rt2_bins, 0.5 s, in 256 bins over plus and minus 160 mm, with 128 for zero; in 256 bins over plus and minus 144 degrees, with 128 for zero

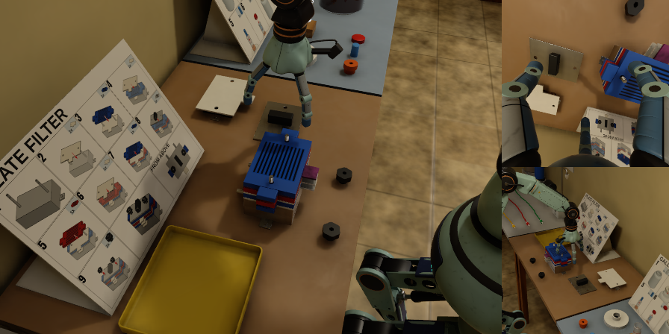R 417 -52 150, 1 -4 -100, 9 100 -4, 137, tips 0 -76 147, 66 38 147, -66 38 147. Camera 176 647 707, 29 -63 -72, -91 -42 0

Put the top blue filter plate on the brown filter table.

0 91 202 132 129 128 116 0 128 126 127 128 128 128 128 128 128
